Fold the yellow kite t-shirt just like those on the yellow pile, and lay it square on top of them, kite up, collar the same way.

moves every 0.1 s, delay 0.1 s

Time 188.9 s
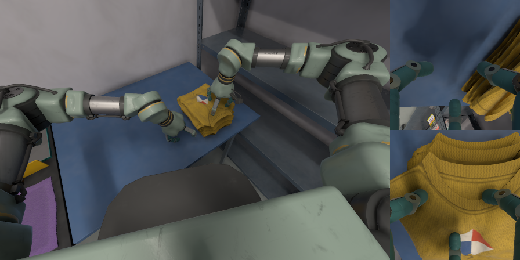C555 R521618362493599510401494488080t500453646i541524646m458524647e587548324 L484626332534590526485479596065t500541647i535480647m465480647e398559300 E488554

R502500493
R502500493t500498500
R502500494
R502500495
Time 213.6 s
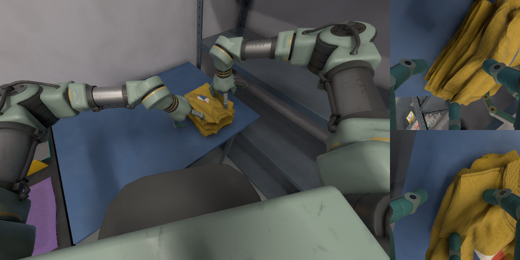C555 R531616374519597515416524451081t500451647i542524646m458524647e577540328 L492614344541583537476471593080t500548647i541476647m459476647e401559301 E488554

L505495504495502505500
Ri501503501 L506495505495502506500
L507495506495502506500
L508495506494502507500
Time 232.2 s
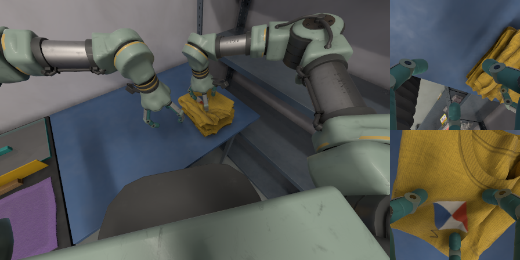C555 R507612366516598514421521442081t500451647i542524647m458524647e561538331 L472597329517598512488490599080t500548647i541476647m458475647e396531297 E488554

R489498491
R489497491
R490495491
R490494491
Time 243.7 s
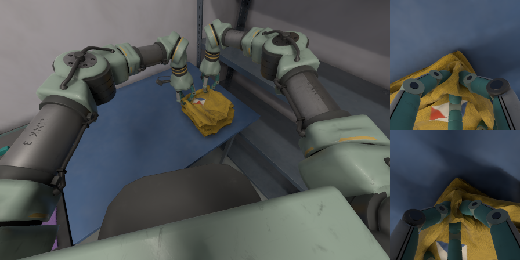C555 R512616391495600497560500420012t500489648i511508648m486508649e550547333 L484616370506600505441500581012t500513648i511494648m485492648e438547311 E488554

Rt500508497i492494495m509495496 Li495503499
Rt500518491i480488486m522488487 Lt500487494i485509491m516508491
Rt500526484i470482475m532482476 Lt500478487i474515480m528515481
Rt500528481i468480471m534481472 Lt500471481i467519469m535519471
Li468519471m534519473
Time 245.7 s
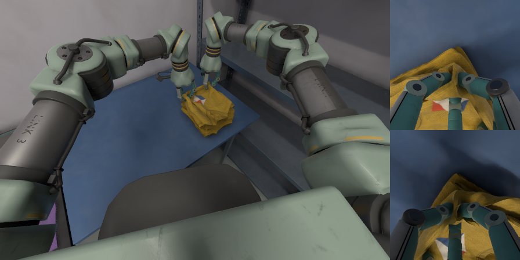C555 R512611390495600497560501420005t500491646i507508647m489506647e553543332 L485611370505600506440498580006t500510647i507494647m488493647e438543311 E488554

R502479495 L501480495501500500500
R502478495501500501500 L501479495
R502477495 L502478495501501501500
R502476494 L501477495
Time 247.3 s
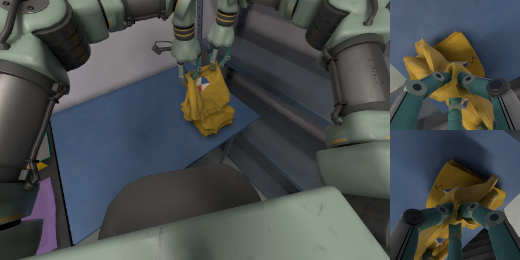C555 R517581383491600503558508419005t500491646i507508647m489506647e566525327 L489581364501599511441492581006t500510647i507494647m488493647e438523307 E488554

R504471487501501500500 L503471488
R504470486501502500500 L502471488500502500500
R504471485500505500500 L500470489500504500500
R504471484500507500500 L498471490500507500500
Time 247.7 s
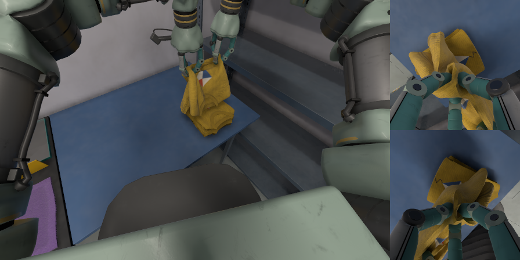C555 R518573380490599504558509419005t500491646i507508647m489506647e570519324 L490573361501599512442491581006t500510647i507494647m488493647e439517305 E488554

R503472482499509500500 L497472491500509500500
R503473480499511499500 L496473491499511500500
R502474478499513499500 L494474493499513500500
R502475478499515499500 L493475493499515499500
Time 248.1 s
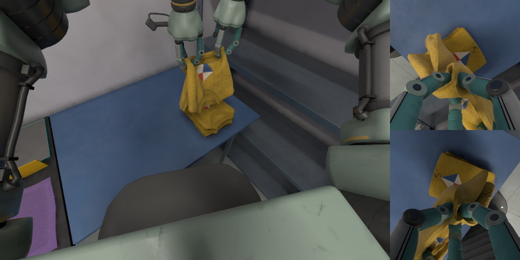C555 R519564375490599504549508413005t500491646i507507647m490506647e573514321 L490564358502599511451492587006t500510647i507494647m488494647e438512303 E488554

R500477477499516499500 L491477494499516499500
R499480477499516500500 L490480494499516499500
R496483477499516500500 L489483495499516500500
R495486477499517500500 L489486496499517500500m533518473
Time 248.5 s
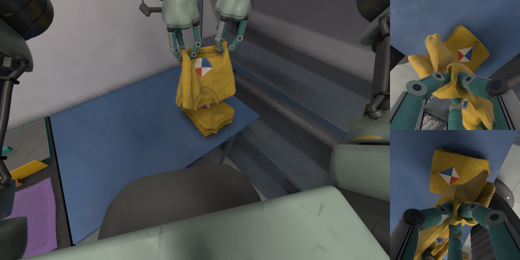C555 R520558369492600505535507407005t500491646i508507647m490506647e575510318 L488558357504599509465493593006t500510647i507494647m488494647e437508301 E488554

R493488476499518499500 L488489497499518500500
R492491475499519499500 L487491498499519500500
R490493475499520500500 L486493499499520500500
R489495475499521500500 L485495499499520500500
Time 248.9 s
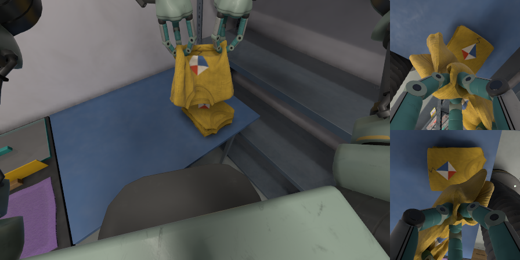C555 R518554361493600506514506401005t500491646i508507647m490506647e577507316 L484554357506600507486494599006t500510647i507494647m487494647e435506300 E488554

R488497475499521500500 L486497499499521500500
R486499475499521500500 L486498500499521500500
R485500475499521500500 L486500500499521500500
R484501475499521500500 L486501500499521500500
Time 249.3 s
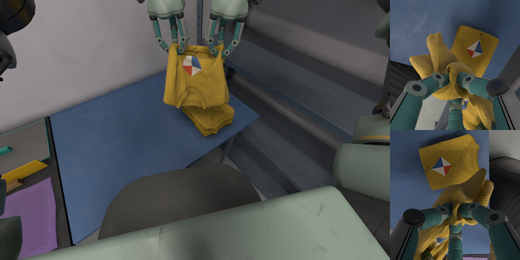C555 R514553354494600506491506401005t500491646i508507647m490506647e577506316 L480553357508600504509496599006t500510646i506493647m487494647e433506299 E488554

R483502476498520500500m531481473 L487503499499520500500
R482503476498519500500 L487503498499519500500
R482504477498518500500 L488504498500518500500
R482504478499518500500 L488504498500517500500
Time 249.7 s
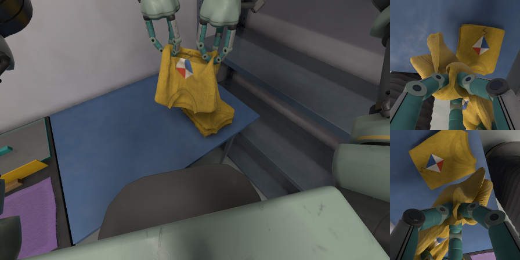C555 R509554347495600506472504404005t500491646i508507647m490506647e576506316 L477554357508600501528497596006t500510646i506493647m487495647e431507300 E488554

R482504479499517501500 L489504497500516500500
R482504480499516501500 L489504497499516501500
R482504480499515501500 L490504496499515501500
R482504481499514500500 L490504496499515501500
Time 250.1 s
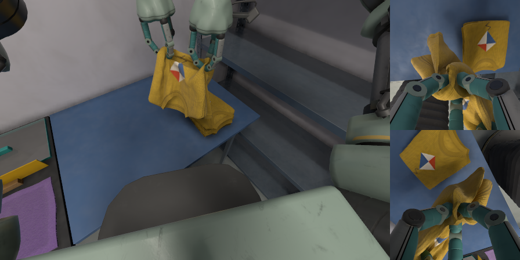C555 R503556340496600506452503412005t500491646i508507647m490507647e573507318 L473556357508600499548497588006t500510646i505493647m486495647e429507300 E488554

R482504482499514500500 L490504496499514500500
R482504482499513500500 L491504496499513500500
R483504483499513501500 L491504496500512500500
R484504484499512501500 L492504495500512501500
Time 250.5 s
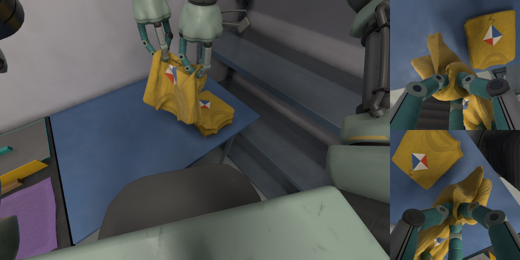C555 R497557335496600506439502421005t500491646i508507647m490507646e568507319 L470557356507600496561499580006t500510646i505493647m486495647e427508300 E488554

R485504484499512501500 L493504495500511501500
R485504485499511500500 L494504495500511501500
R486504486499510500500 L494503495500510501500
R486503487499509500500 L493503496500510501500
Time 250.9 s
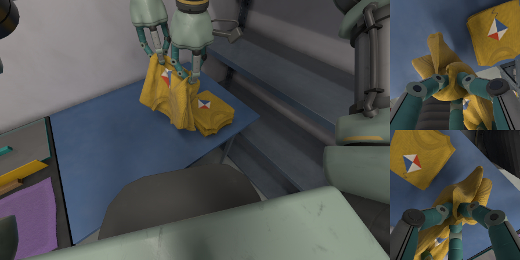C555 R493559331496600505429501429005t500491646i508507647m491507646e565508321 L469559355506600495570499571006t500510646i505493646m486495647e426508299 E488554

R486503487499509500500 L494503496500509501500
R487502488499508500500 L494502496500508500500
R488502489500507501500 L495502496500507500500
R490502490500506501500 L496502496500506500500
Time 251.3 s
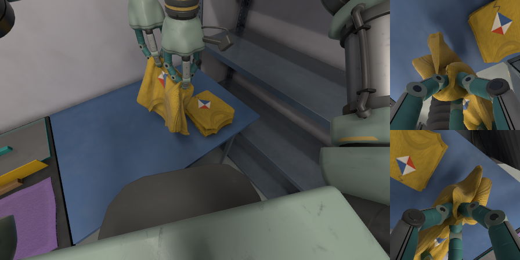C555 R489560328497600505423501437005t500491646i508507647m491507646e560508322 L467560354505600494577500564006t500510646i504493646m486495647e424508299 E488554

L497501497
R496500495499503500500 L498500498500502501500
hold
hold
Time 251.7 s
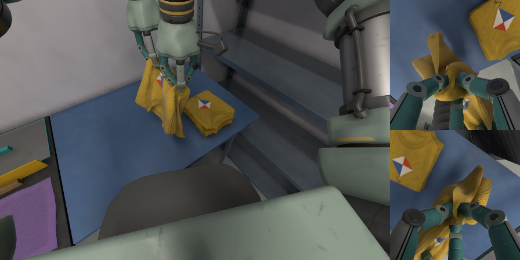C555 R486561326496600505420500440005t500491646i508507647m491507646e558509322 L466561353505600493580500560006t500510646i504492646m486495647e423508299 E488554

R500499498
L500499498
R500499498500499500500
hold
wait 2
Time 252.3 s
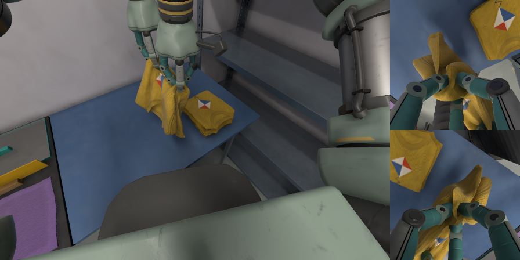C555 R486561326496600505419500441005t500491646i508507647m491507646e558509322 L466561353504600493580501560006t500510646i504492646m486495647e423508299 E488554

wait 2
R500501498502499498500 L499501499502500498500
R500503498503499496500 L499503499504499496500
R500506498505499493500 L499506499505499493500
R499507498506499491500 L499507499507499491500
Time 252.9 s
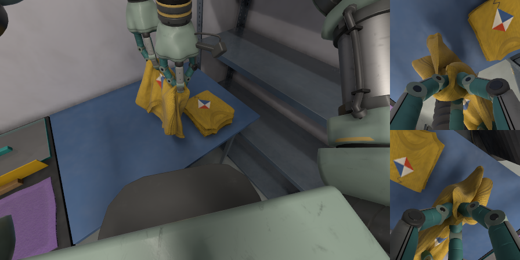C555 R486561326498600507420502440005t500491646i508507647m491507646e557509322 L466561353506600495580499560006t500510646i504492646m486495647e421509299 E488554

R499509498507499490500 L499509499508500490500
R499511498508499489500 L499510499509500489500
R499512499509500488500 L499511499509500488500
R499513499510500487500 L500512499510500487500
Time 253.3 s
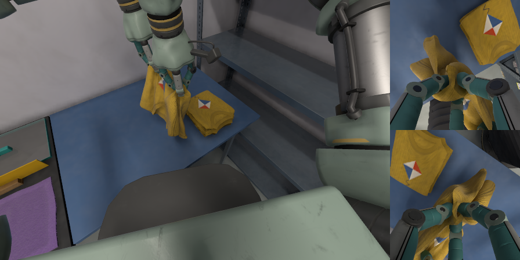C555 R486565326509599515421516441005t500491646i508507647m491507646e552506321 L466565353517598503579484559006t500510646i504493646m486495647e412513298 E488554

R499513499510500486500 L500513500510499486500
R500514498510500486500 L500513499511499486500
R500513499511500486500 L500513499511499486500
R500514499510500486500 L500513499511500486500
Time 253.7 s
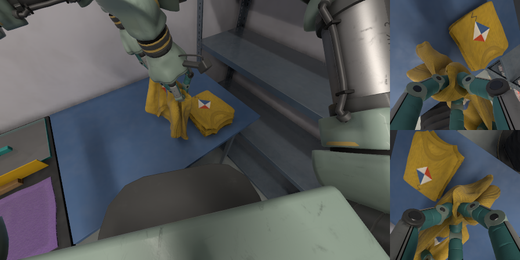C555 R486569327523594525425534444005t500491647i508507647m491507646e543503319 L466569354531594514576467556006t500510646i504493646m486496647e400521296 E488554

R500513499510500486500 L500512499510500486500
R500513499509500487500 L500512499509500487500
R500512499509500488500 L501511500509500488500
R501510499508500489500 L501510500508500489500
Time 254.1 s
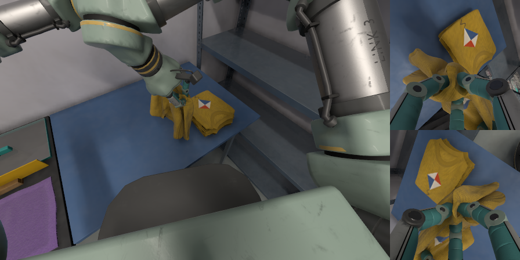C555 R487573327535587534430548448005t500491647i508507647m491507646e533501317 L466573354543588522571452552006t500510646i504493646m486496647e391530293 E488554

R501509499507500491500 L501508500507499490500
R501507499506500492500 L501506499506499492500
hold
R502502498
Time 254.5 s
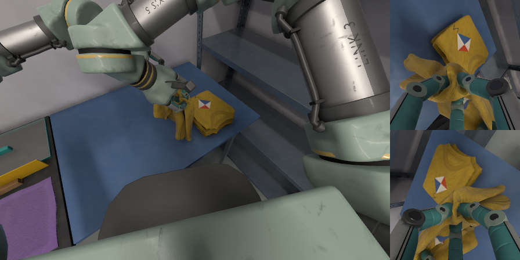C555 R494578334544579541436560452005t500491647i508507647m491506646e532502321 L474578361553580529564440548006t500510646i504493646m486496647e392539296 E488554

R502500498 L502499499501500499500
hold
hold
hold
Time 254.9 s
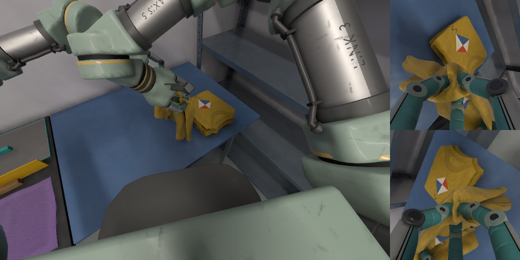C555 R487577328546578542437562453005t500491647i508507647m491507646e523501314 L467577354554579530563439547006t500510646i504493646m486496647e384539290 E488554

hold
hold
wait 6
R504502500 L503502501
R506506502500500499500 L505506503501500499500
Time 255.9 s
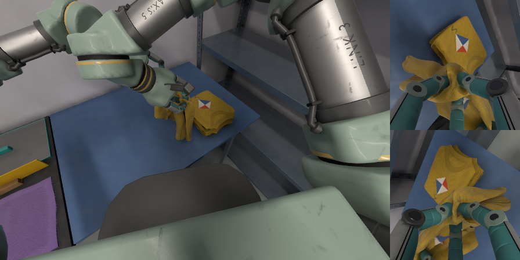C555 R487577328546578542437562453005t500491647i508507647m491507646e523501314 L467577354554579530563438547006t500510646i504493646m486496647e384540290 E488554

R508509503 L507509504
R508510504 L508510505501500498500
R508511504501501499500 L508511505
R508512504 L508512504501500498500
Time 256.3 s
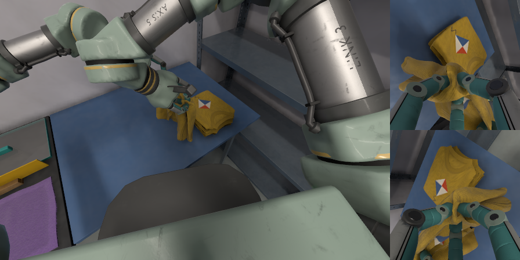C555 R496581335546578542438562453005t500491647i508507647m491507646e530504322 L475581362555578531563437547006t500510646i504493646m486496647e392543297 E488554

R508514503501501499500 L508513504
R507515503501500499500 L507514503502500499500
R506516502501500499500 L506516503
R505517502 L505517502
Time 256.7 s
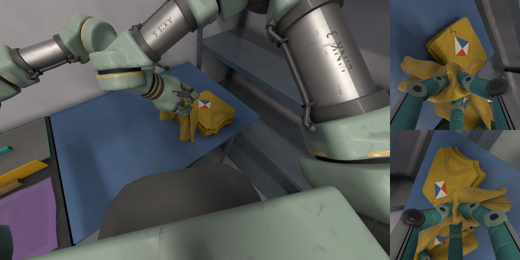C555 R491584330548577542438563454005t500491647i508507647m491507646e523506317 L471584357556577531562436546006t500510646i504493646m486496647e386545292 E488554

R503518500 L503518501
R502519499 L501519499
R499520497 L499520498
R497520495 L496520496
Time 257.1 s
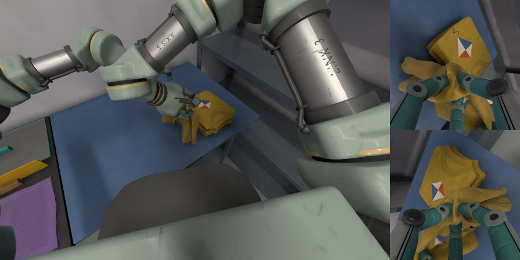C555 R491590331548577543438564454005t500491647i508507647m491507646e522510319 L472590358557576532562435545006t500510646i504493646m486496647e386549292 E488554

R494519493 L494518494
R492517491 L491516492
R489513490 L489512490
R487510488 L487509489
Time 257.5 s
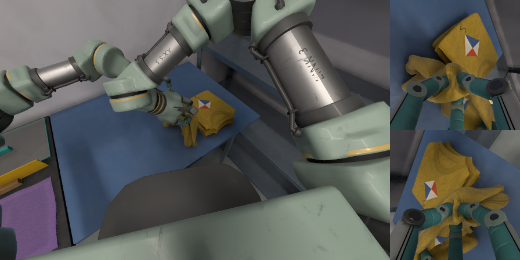C555 R490596330548577543438564454005t500491647i508507647m491507646e519515320 L470597357557576532562435545006t500510646i504493646m486496647e384553291 E488554

R485506487500500501500 L485505487499500501500
R483503485499500502500 L483503486
R482501484 L481501485499500502500
R481500483498500502500 L480500484499499502500
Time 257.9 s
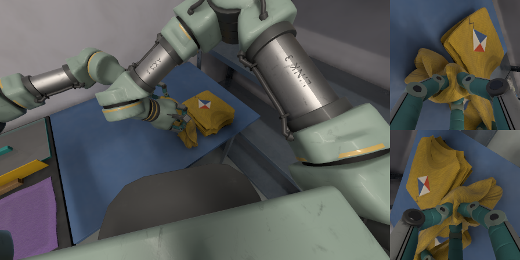C555 R492600332547577543438564454005t500491647i508507647m491507646e521519326 L472600359556577531562436546006t500510646i504493646m486496647e387555293 E488554

R480499483 L480499484499500502500
R480499483498500502500 L480499484498500502500
R481500483498500503500 L480499484498500503500
R481501483498500504500 L481500484498500504500
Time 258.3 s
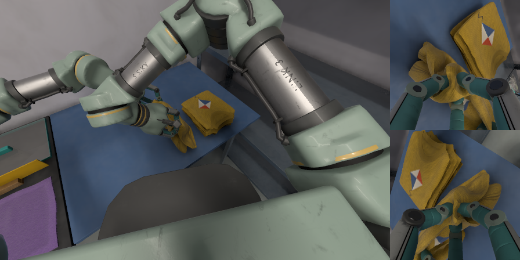C555 R485601327546579541437562453005t500491647i508507647m491507646e516520324 L465601354555578531563438547006t500510646i504493646m486496647e382555288 E488554

R482503484498500504500 L482502485497500504500
R483504485497500504500 L482503485497500504500
R483506485497500504500 L482505486497500504500
R483507485496500505500 L482505486497500505500
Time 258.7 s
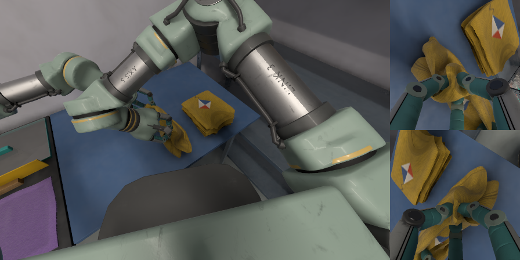C555 R479602323543581539435558451005t500491647i508507647m491507646e512522323 L459602350551581528565442549006t500510646i504493646m486496647e379553284 E488554

R484508485497500505500 L483507486497500505500
R484508486497500505500 L484508486497500505500
R485510486497500505500 L484510487497500505500
R485511487497500505500 L485510487497500505500
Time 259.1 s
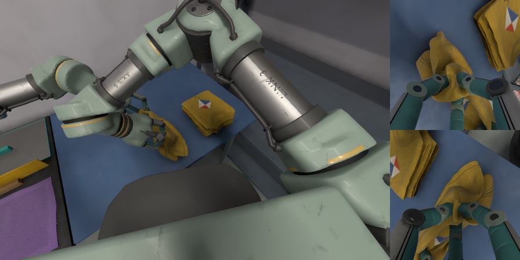C555 R473605318539585536432553449005t500491647i508507647m491507646e509526322 L453605345548584525568447550006t500510646i504493646m486496647e376553281 E488554

R486512487496500505500 L485511488497500505500
R486512488496500505500 L486512488497500505500
R487513488496500504500 L486512489496500505500
R487514488497500504500 L487513489496500505500
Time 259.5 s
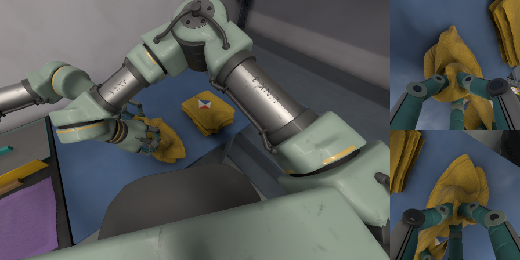C555 R469608315535587534430548448005t500491646i508507647m491507646e507530322 L449608342544587523570451552006t500510646i504493646m486496647e374553278 E488554

R488514489497500504500 L487513490497500504500
R488515489497500505500 L488514490497500504500
R489515490497500505500 L489514490497500504500
R490515490497500504500 L490515491497500504500
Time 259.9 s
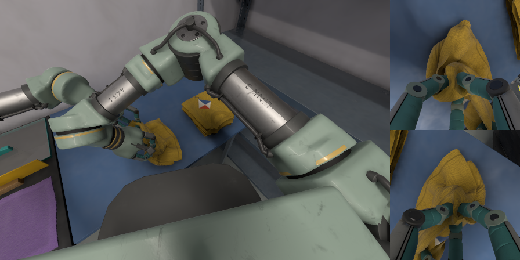C555 R464614311531590530428543446005t500491646i508507647m491507646e505535322 L444614338539590519572457554006t500510646i504493646m486496647e373553276 E488554

R491515491497500504500 L490515491497500504500
R492515491497500504500 L491515492498500504500
R492515492498500504500 L491514493498500504500
R492515492498500504500 L492514493498500504500
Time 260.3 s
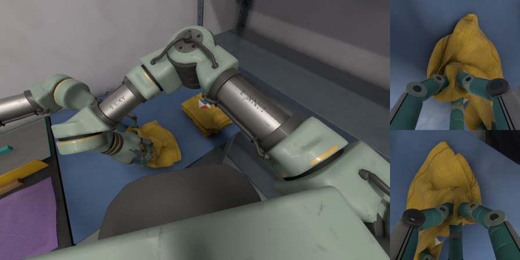C555 R460619309527592527426538445005t500491646i508507647m491507646e503540322 L440619336536592516574462555006t500510646i504493646m486496647e372555275 E488554

R493515493498500504500 L493514493498500504500
R494514493498500503500 L493514494498499504500
R494514494498500503500 L494513494498499503500
R495513494498500503500 L494513495498500503500
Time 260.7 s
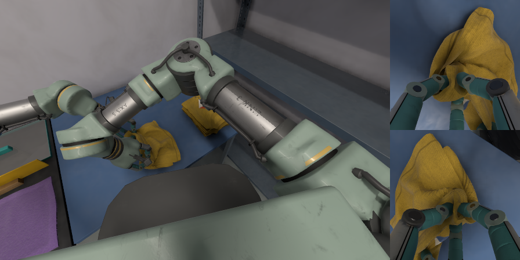C555 R457624307523594525424534444005t500491646i508507647m491507646e502545322 L438624334532594514576466556006t500510646i504493646m486496647e372556275 E488554

R495513494498500503500 L494512495498500503500
R495513494498500503500 L495512495498500503500
R496512495498500503500 L496511496
R497511495 L497510496499500502500
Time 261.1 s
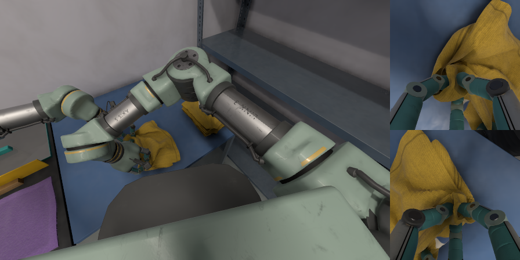C555 R455628305521595523423530443005t500491646i508507647m491507646e502549322 L435629332529595512576470557006t500510646i504493646m486496647e372557274 E488554

R498507496 L498507497
R499504497499500501500 L499504498
hold
hold
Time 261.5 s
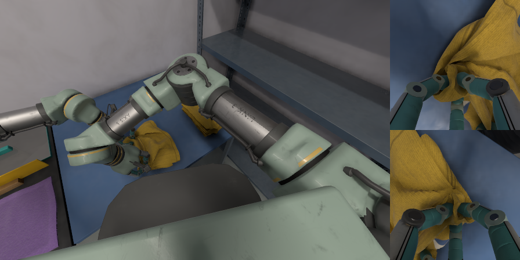C555 R454631304519596522423528443005t500491646i508507647m491507646e501552322 L434631331528595511577471557006t500510646i504493646m486496647e372558274 E488554

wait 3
R502499499t500526482i469480472m530482474 Lt500474483i473521473
R502498499t500519488i476484481m523485482 L501498500t500481488i480517482m528512481
R502497499t500503496i493494493m507495494 L501497500t500496496i497507494m512503493
R502496499t500496500i503499499m499500500 L501496500t500503500i507501500m503498499
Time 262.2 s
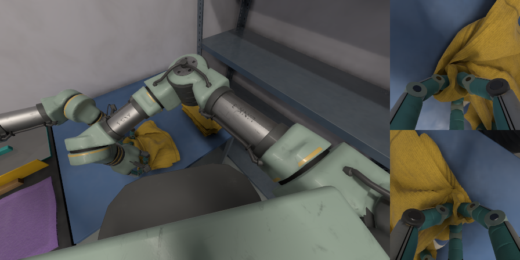C555 R454631304519596521423528443005t500491646i508507647m491506646e502552322 L434632331528596511577471557007t500510646i504493646m485496647e372558274 E488554

R502495499t500488500i511504499m491505500 L500495499499500501500t500511500i515496500m496494499
R502493499499500501500t500493501i507503501m494503501 L500493499498500502500t500507500i511497501m499496499
R502490499t500487500i511506500m489506500 L500490499t500512500i513494500m493493499
R502487499499500502500t500495500i505503500m495503500 L500487500499500502500t500506500i505497500m496496500
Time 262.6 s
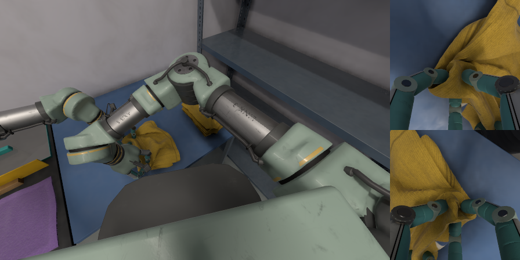C555 R454630304519596521423527443021t500481647i515509646m484509646e502552322 L434631331527596510577473557021t500519646i516491646m484491646e372557275 E488554

R503484499499500502500t500494500i506504500m494503500 L501484500499500502500t500506500i505497500m494496500
R504482499499500502500t500497500m496502500 L502481501499500502500t500504501i504497501m495498501
R505480500498500502500t500495500i505503500m495503500 L503479502498500503500t500505500i504497500m495498500
R507478502498500502500 L505477504t500504500i504497500m496498500
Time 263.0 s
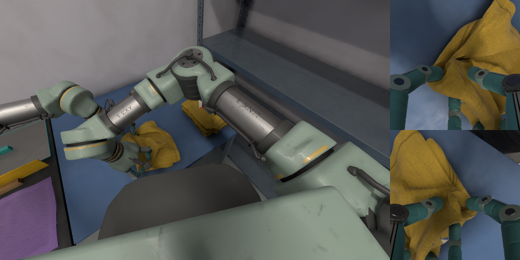C555 R455625303516597519422525442038t500473647i523513646m477513646e504549323 L434626331525597508578475558039t500528647i524486646m477486646e373555275 E488554

R509476504498500502500t500495500i505503500m495503500 L508476506499499503500t500505500i504498500m495498500
R512475505498500502500 L510474508499499503500i504498500m496498500
R515474508498500502500t500496500i504502500m497502500 L514474510499500503500t500503500
R518475510497500502500t500498500i502501500 L516475512498500504500
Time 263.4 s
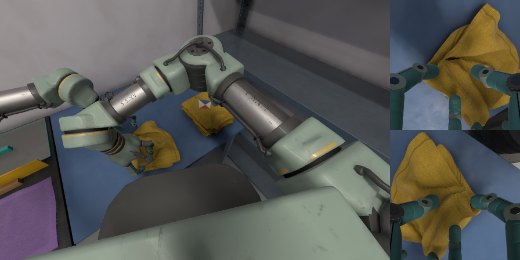C555 R457618305514597517422522442049t500468647i528516646m472516646e508545326 L435618334521597507578479559049t500533647i528484646m472484646e375550279 E488554

R521477512497500503500 L520477515498500504500
R524480514497500503500 L522479517498500504500e524483527
R526483516497500503500 L524482518498500504500e527483528
R527486517497500503500 L526486519498500504500
